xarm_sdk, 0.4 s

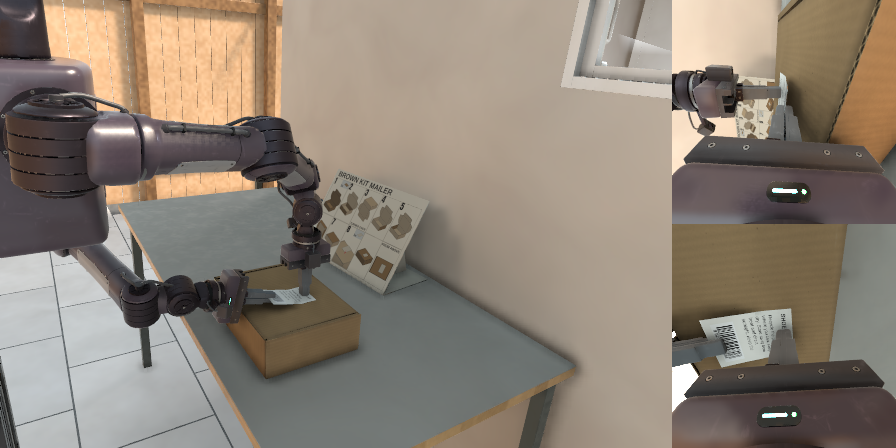R 557 19 908, 0 0 -100, 100 0 0, 0. L 464 19 912, 97 0 -25, -25 0 -97, 0. Base. Camera 47 -879 1461, 52 78 -34, 85 -53 6
right.set_servo_cartesian([557.3, 18.8, 907.6, -179.9, 0.0, 90.0])
right.set_gripper_position(0)
left.set_servo_cartesian([464.3, 19.3, 911.6, -104.3, 0.0, -89.7])
left.set_gripper_position(1)
base.move(0.0, 0.0, 0.0)

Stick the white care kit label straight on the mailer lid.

right.set_servo_cartesian([557.8, 19.3, 905.7, -179.9, 0.0, 90.1])
left.set_servo_cartesian([463.7, 19.5, 914.3, -104.3, -0.1, -89.6])
left.set_gripper_position(92)
